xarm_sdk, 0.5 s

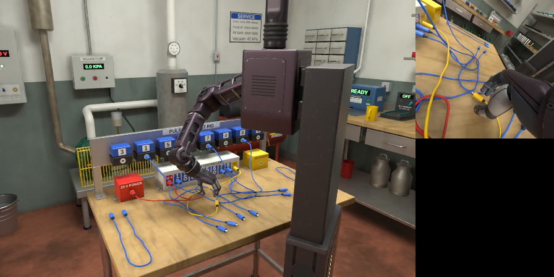R 306 -84 879, 2 -18 -98, -86 -51 7, 29, tips 12 19 104, 18 60 105, 4 60 105, -10 60 102, -23 62 92. Base. Camera -225 844 1414, 48 -83 -28, -86 -50 0
arm.set_servo_cartesian([305.9, -84.1, 878.8, 175.6, -9.3, -58.7])
arm.set_gripper_position(302)
arm.move_thumb(12.3, 18.6, 104.4)
arm.move_index(17.5, 59.7, 105.3)
arm.move_middle(3.8, 59.9, 105.2)
arm.move_ring(-10.3, 60.0, 101.9)
arm.move_little(-22.8, 61.6, 91.8)
base.move(0.0, 0.0, 0.0)

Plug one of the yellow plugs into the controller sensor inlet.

arm.set_servo_cartesian([300.8, -82.0, 865.4, 175.2, -9.1, -59.4])
arm.set_gripper_position(304)
arm.move_thumb(12.7, 18.7, 105.0)
arm.move_middle(3.6, 60.5, 105.2)
